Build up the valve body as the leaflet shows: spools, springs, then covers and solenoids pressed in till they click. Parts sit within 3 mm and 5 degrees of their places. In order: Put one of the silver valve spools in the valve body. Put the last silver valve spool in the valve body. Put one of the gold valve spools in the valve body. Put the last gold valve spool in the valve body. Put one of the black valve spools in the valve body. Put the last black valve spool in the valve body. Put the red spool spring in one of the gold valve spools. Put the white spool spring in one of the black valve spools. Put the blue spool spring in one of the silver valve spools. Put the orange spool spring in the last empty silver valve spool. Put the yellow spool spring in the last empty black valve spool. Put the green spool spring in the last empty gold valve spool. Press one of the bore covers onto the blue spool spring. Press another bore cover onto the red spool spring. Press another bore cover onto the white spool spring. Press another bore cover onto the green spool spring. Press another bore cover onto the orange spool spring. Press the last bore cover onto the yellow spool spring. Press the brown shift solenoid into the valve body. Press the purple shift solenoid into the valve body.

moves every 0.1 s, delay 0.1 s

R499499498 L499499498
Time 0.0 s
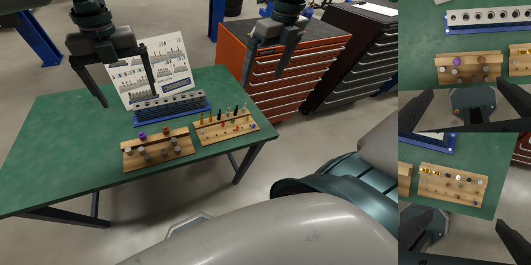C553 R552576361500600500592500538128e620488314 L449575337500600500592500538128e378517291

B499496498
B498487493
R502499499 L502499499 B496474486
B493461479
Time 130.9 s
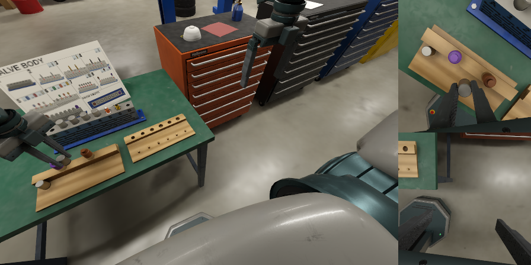C553 R553576361500600500592500538128e620488314 L384617310500600499530501595026e338546238

L513482560
L514484561
L514486561
L513489561
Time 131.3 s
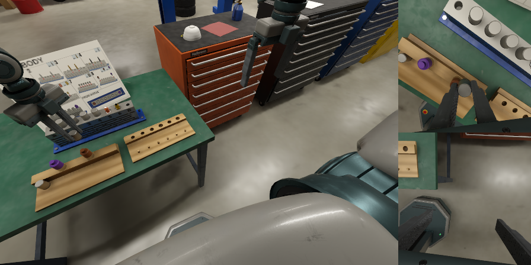C553 R553576361500600500592500538128e620488314 L388610331500600499530501595026e346541258

L513492561
L513494560
L512498557
L511502551
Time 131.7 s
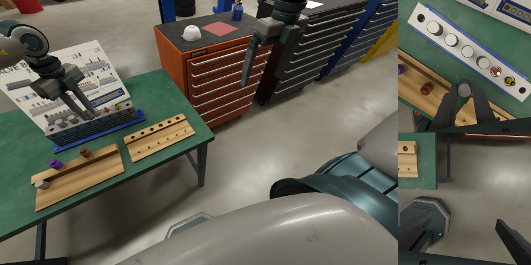C553 R553576361500600500592500538128e621488313 L393607353501600498530501595026e357540276

L508507539
L505510526
L502508513
hold
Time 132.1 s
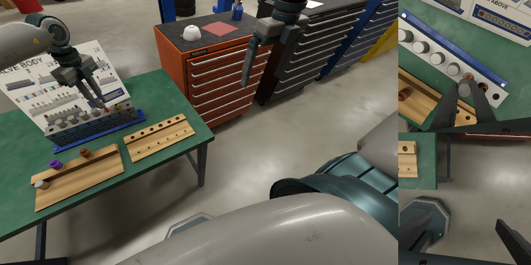C554 R553576361500600500592500538128e620488313 L396608368500600499530501595026e368541288

L499500500
hold
hold
hold
hold
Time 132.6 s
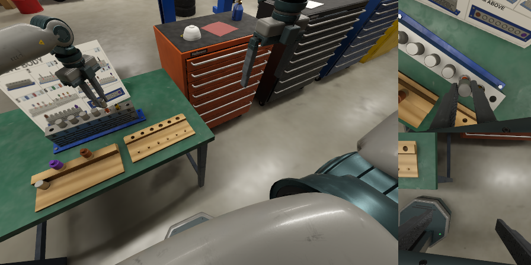C554 R553576361500600500592500538128e621488313 L397610370500600499530500595026e368542289

L499499499
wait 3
L500504498
L500509498
L500516498
L499519498
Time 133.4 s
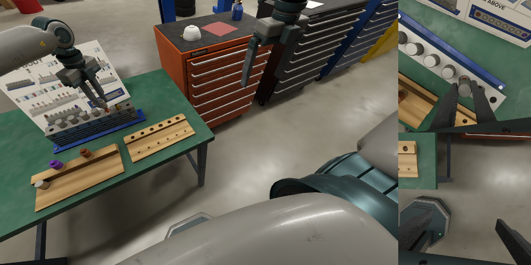C554 R553576361500600500592500538128e621488313 L397610370500600499530501595026e368543289

L499520498
L499517499
L500514499
L499513499
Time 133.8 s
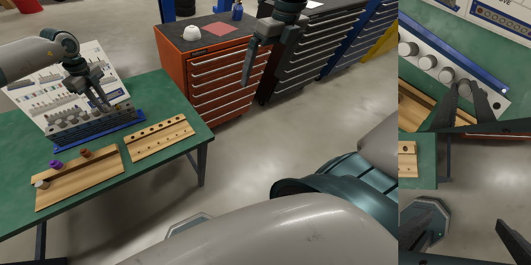C554 R553576361500600500592500538128e621488313 L396617370500600499530501595026e368546289

L499511499
L499511499
hold
L499511498500500500500
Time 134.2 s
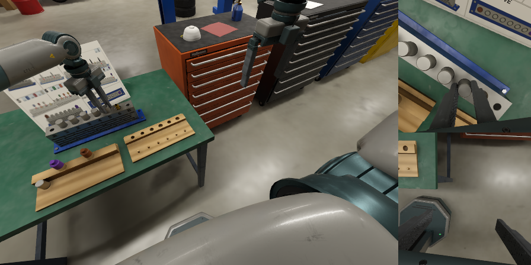C553 R552576361500600500592500538128e620488314 L396619371500600500530500595026e368547290

hold
hold
L499507498
L499503498
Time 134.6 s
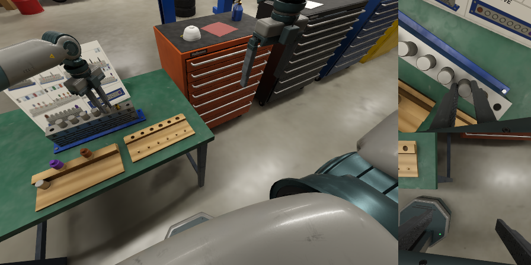C553 R552576362500600500592500538128e620488314 L396619370500600500530500595026e368547290

L499499499
L499496499
hold
hold
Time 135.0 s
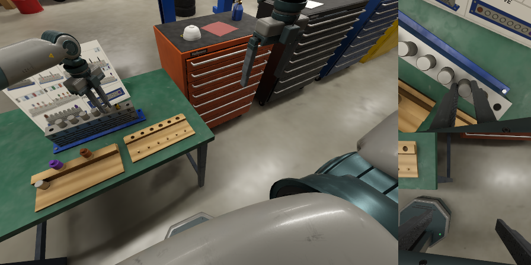C554 R553576361500600500592500538128e620488313 L397618370500600500530500595026e368547289

L499496499500500500512
hold
L500497498
hold
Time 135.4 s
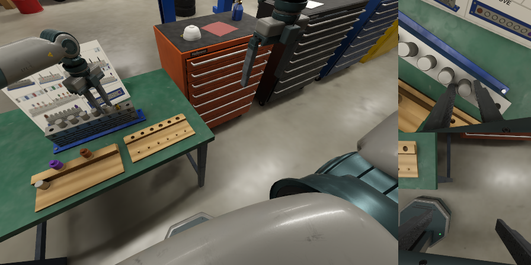C554 R553576361500600500592500538128e621488313 L396618370500600500530500595038e368547289

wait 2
L499488498
L498476495500501500500e500484499
L491465483500506500500e489479487
L483463467500511500500
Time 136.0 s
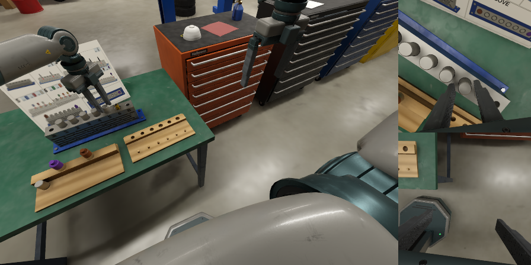C554 R553576361500600500592500538128e621488313 L397616370500600500530500595038e368544289

L476470452500514500500
L471480443500515500500
L469490439499515499500
L468496438499515499500
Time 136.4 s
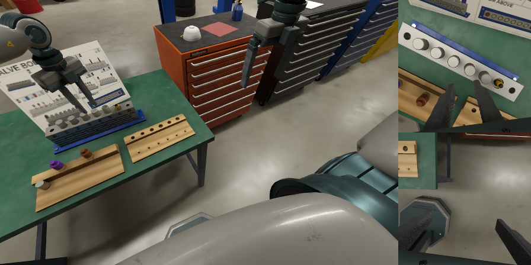C553 R553576361500600500592500538128e621488313 L389604356499600500544500590038e357539276

L469501438499516499500
L469504437499516500500
L469508437499516500500
L469512438499515500500
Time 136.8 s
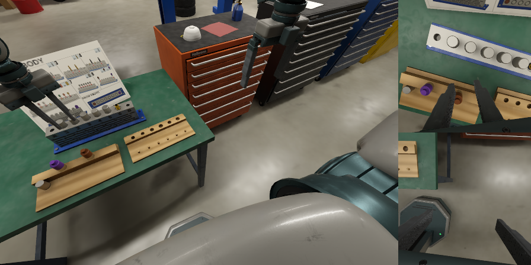C553 R553576361500600500592500538128e621488314 L380604337500600501559499581038e345540256

L469516439499515500500e481510439
L470520440499515500500e485510440
L472525442499515500500e488511439
L474530445499515500500
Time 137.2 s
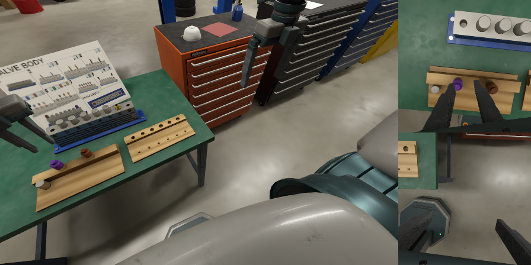C553 R553576361500600500592500538128e621488314 L367609314500600500574500567038e338544233

L477535452499515500500
L481538461499514500500
L487535473500511500500
L492527484500507500500
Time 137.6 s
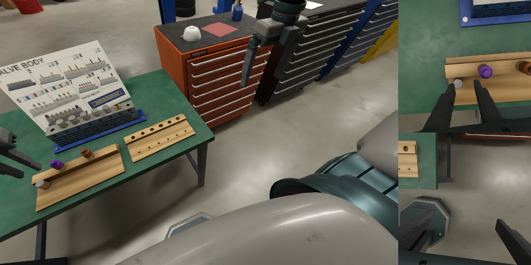C553 R553576361500600500592500538128e621488314 L359619298500600500584500554038e335549215

L497516492500504500500
hold
hold
hold
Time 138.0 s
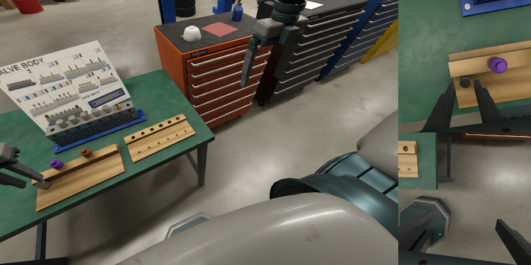C553 R553576361500600500592500538128e621488314 L356629293500600500589500546038e335551211

hold
hold
L501499500
hold
hold
L501499500
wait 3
L501505499
L501512500
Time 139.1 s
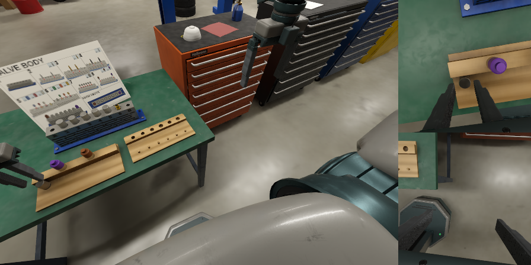C553 R553576361500600500592500538128e621488314 L357629293500600500589500546038e335551211

L501518500
L501521500
L500519499
L501516499
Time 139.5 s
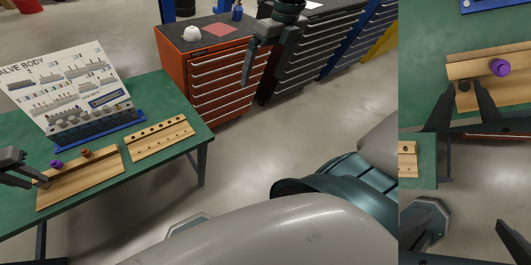C553 R553576361500600500592500538128e621488314 L357633293500600500589500546038e335553212

L501509499
L501504499
hold
L500500499500500500462
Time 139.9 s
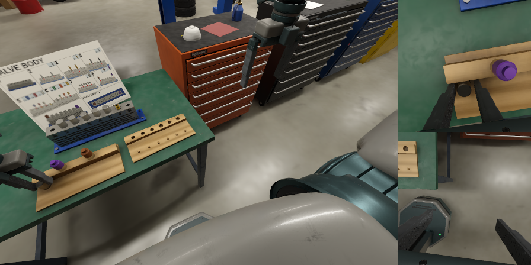C553 R553576361500600500592500538128e621488314 L357639293500600500589500546038e335555213

L500499499
hold
hold
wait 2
L501488499
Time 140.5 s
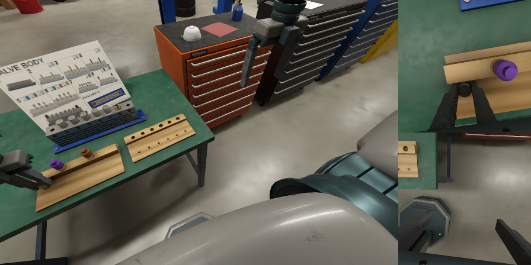C553 R553576361500600500592500538128e621488314 L357639293500600500589500546026e335555212

L501475500
L504458505500496500500e499485505
L508447512500491500500e500482512
L515444524500488500500e501481528
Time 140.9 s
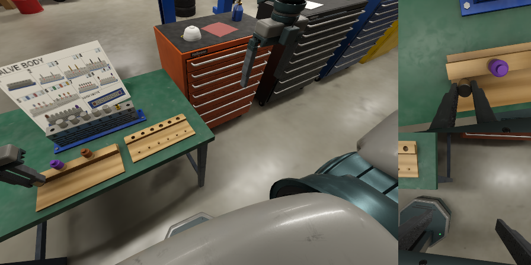C553 R553576361500600500592500538128e621488314 L357632293500600500588500547026e335552212

L522449535500487500500e503482543
L527459544499486500500
L531467550500486500500
L533474553500486500500
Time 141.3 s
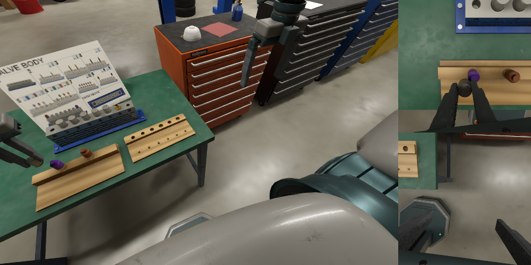C553 R553576361500600500592500538128e620488314 L365612307500600500578500562026e336546224

L534479555501486500500
L535483556501486500500
L535486557501486500500e523489562
L535490557501486500500e527490562
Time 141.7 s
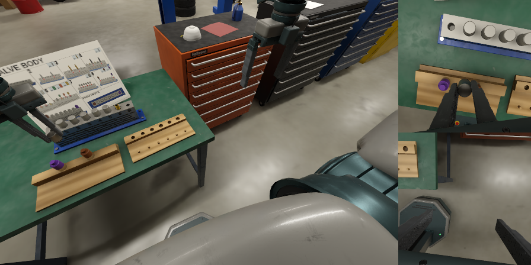C553 R553576361500600500592500538128e620488314 L377605326500600499566500575026e341542246

L535493557501486500500e531492562
L535497557501486500500
L535499557501487500500
L535502557501487501500
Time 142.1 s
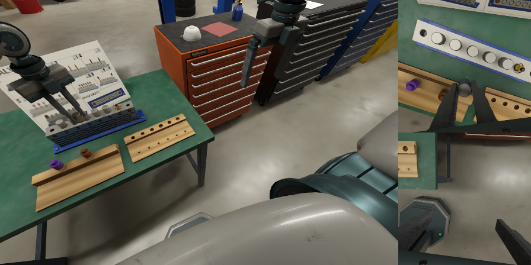C553 R553576361500600500592500538128e620488314 L389604347500600499552501585026e351539267

L535505557501486501500
L533508554501487501500
L529511548501488500500
L522513536502491500500
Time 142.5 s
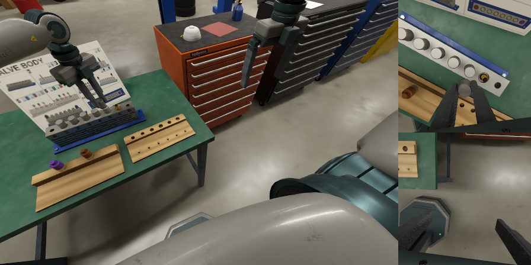C554 R553576361500600500592500538128e620488313 L401606366500600499538501593026e366539286

L514514524502493500500
L506510512
L502504504501498500500
hold
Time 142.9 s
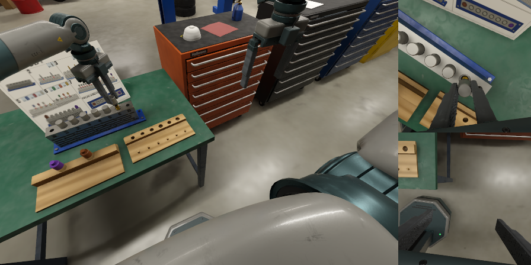C554 R553576361500600500592500538128e620488313 L406610375500600500531500595026e375542295

hold
hold
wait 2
L498500498
hold
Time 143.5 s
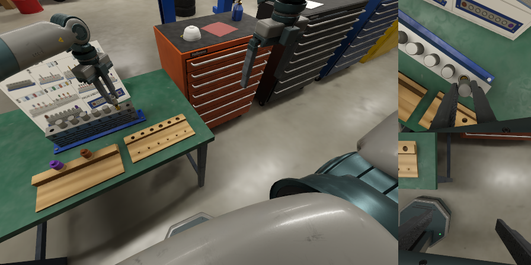C554 R553576361500600500592500538128e620488313 L406610375500600500530500595026e376542295

hold
hold
hold
L500504498
L500509498
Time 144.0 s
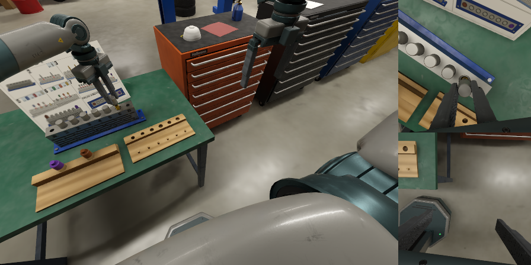C554 R553576361500600500592500538128e620488313 L406610375500600500530500595026e375543295

L500515498
L500519498
L500519498
L499516498
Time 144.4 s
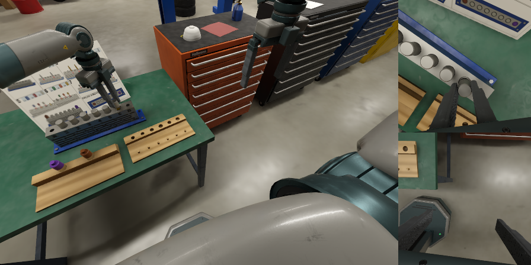C554 R553576361500600500592500538128e620488313 L406615375500600500530500595026e375545295

L499514498
L500512499
L500512499
hold
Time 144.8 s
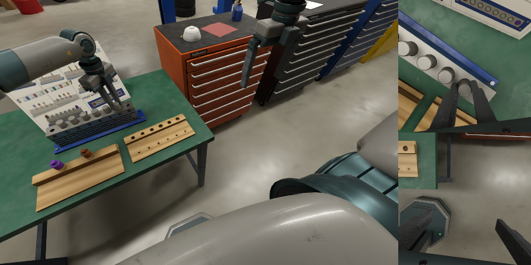C553 R553576361500600500592500538128e620488314 L406619375500600501530500595026e375548296

hold
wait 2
L499507498
L500503498
L500499498
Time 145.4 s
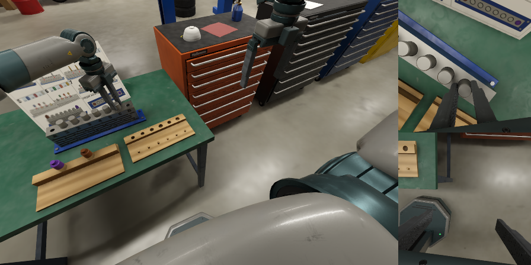C553 R552577362500600500592500538128e620488314 L406619376500600500530500595026e375548296

L500496498
L500495498
hold
hold
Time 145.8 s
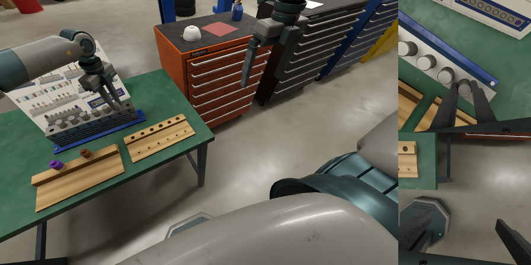C554 R553576361500600500592500538128e620488313 L406619375500600500530500595026e375547295

L500495498500500500512
hold
hold
hold
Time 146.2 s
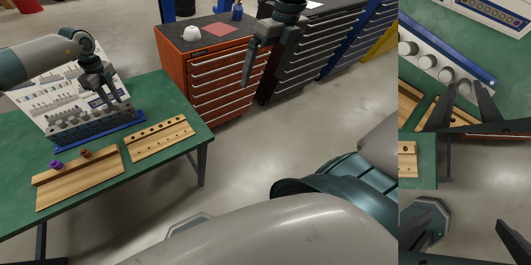C554 R553576361500600500592500538128e621488313 L406618375500600500530500595038e375547295

hold
hold
hold
hold
L499489498
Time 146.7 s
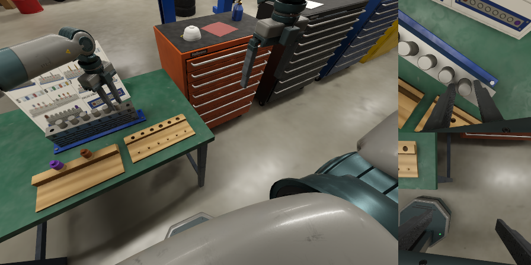C554 R553576361500600500592500538128e620488313 L406618375500600500530500595038e375547295

L498479495
L494472481
L489474463500500500506e474484476
L484484448e462488462
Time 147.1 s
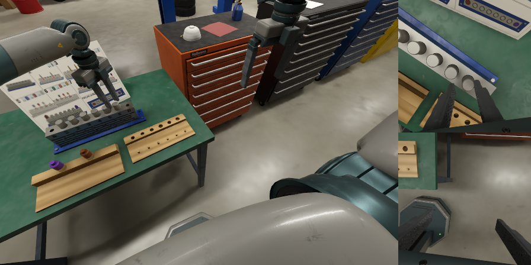C554 R553577361500600500592500538128e620488313 L405611371500600500530500595038e373544293

L481495439
L480504436
L481509436
L482512436
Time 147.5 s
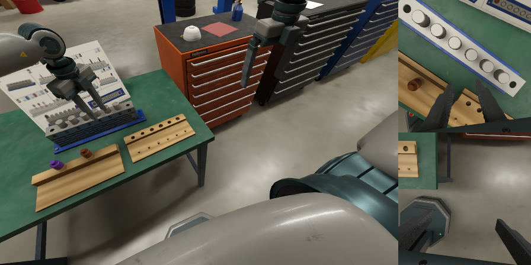C553 R553576361500600500592500538128e621488314 L399610352499600501530499595044e359541279

L482514437
L483515440
L484515446
L488512457
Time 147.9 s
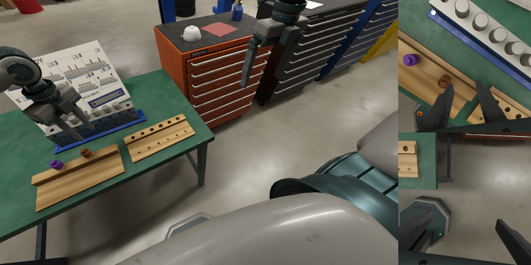C553 R553576361500600500592500538128e621488314 L393614331499600501530499595044e347544261

L491509469
L495505483
L498502492
hold
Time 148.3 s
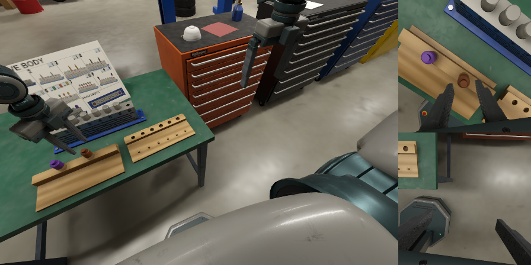C553 R553576361500600500592500538128e621488314 L390618321500600500530500595044e342546250

hold
hold
L500508498
L500517498e500507501
L500525498e500509501
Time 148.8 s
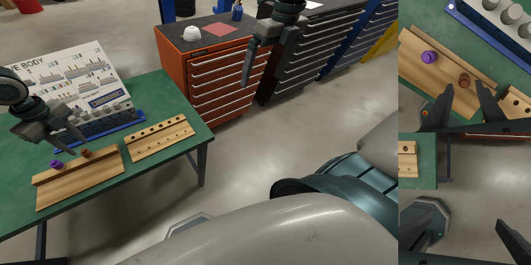C553 R553576361500600500592500538128e620488314 L389618321500600500530500595044e342546250

L500527498
L500527499
L501522499
L501514499
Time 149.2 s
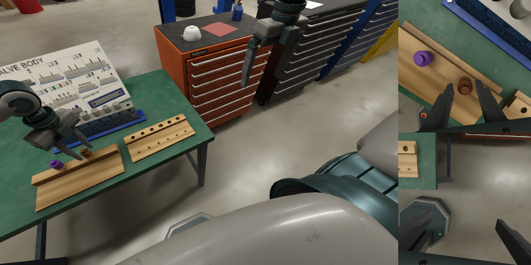C553 R553576361500600500592500538128e621488314 L389628320500600500530500595044e342550250

hold
hold
L500499499500500500460
L500499499500500500460
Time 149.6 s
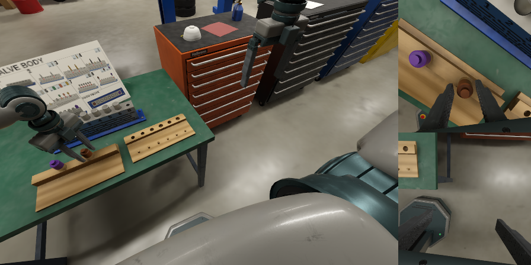C553 R553576361500600500592500538128e621488314 L390631320500600500530500595044e342552250

L500499499500500500460
L500499499500500500490
L500499499500500500490
L500499499500500500490
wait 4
L500490499
L499479499
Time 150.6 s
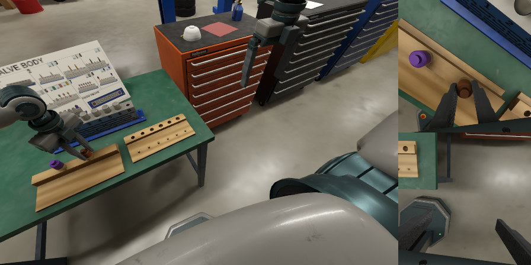C553 R553576361500600500592500538128e621488314 L390631320500600500530500595029e342552251

L498462500
L495451500
L485447501
L473451502e497478489
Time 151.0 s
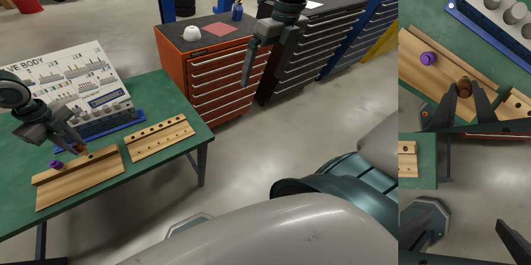C553 R553576361500600500592500538128e621488314 L389621320500600500530500595029e342547249

L458463505e496484486
L449474507e496490486
L444486510e497497490
L443493515e499499496
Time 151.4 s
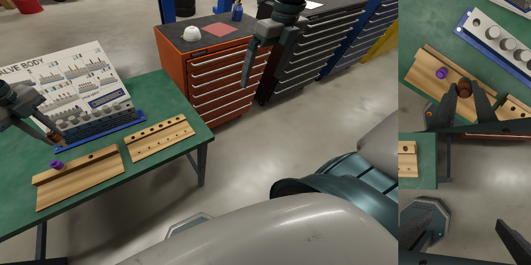C553 R553576361500600500592500538128e620488314 L376607322500600500530500595029e341541245

L445500522e503502510
L450503530e507502521
L461505536e511502531
L472504538
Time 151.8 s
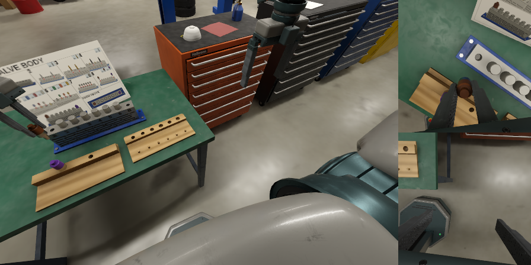C553 R553576361500600500592500538128e621488314 L355606331501600499530501595029e341541246

L483502534
L490501526
L495500515
hold
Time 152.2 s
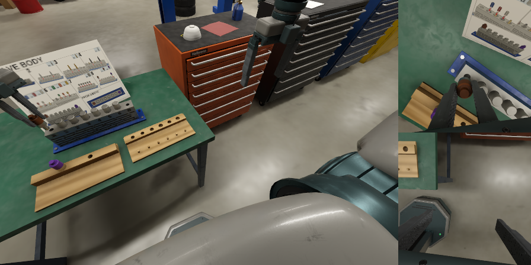C554 R553576361500600500592500538128e621488313 L349607342501600499530501595029e345541256

hold
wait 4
L501498499
L502498499
hold
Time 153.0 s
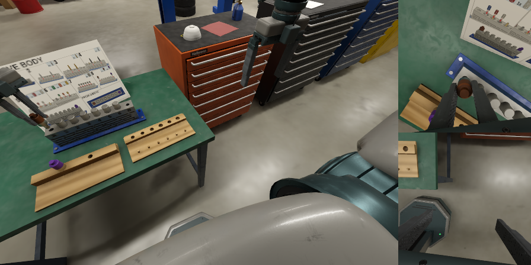C553 R553576361500600500592500538128e621488313 L348607343500600500530500595029e346541258

hold
hold
L501503499
L501508499
